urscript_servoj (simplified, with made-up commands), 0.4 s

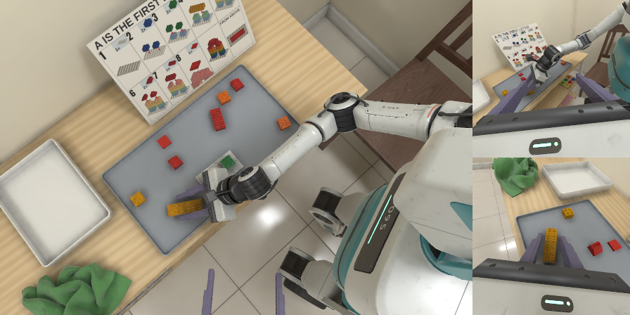R joints 47 4 -70 89 -160 61 35, 526 158 42, 55 48 -68, 66 -75 0, 46. L joints -18 33 48 141 111 -90 144, 303 221 243, 41 -82 -41, -89 -46 2, 128. Torso joints 337. Camera 357 168 1029, 11 -20 -97, -86 -50 0
right: servoj([0.8130, 0.0718, -1.2134, 1.5558, -2.7884, 1.0697, 0.6067])
right: rq_move(163)
left: servoj([-0.3143, 0.5711, 0.8416, 2.4533, 1.9331, -1.5735, 2.5220])
left: rq_move(0)
set_torso([0.337])

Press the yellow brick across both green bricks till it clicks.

right: servoj([0.7969, 0.0721, -1.2215, 1.5351, -2.8031, 1.0409, 0.6070])
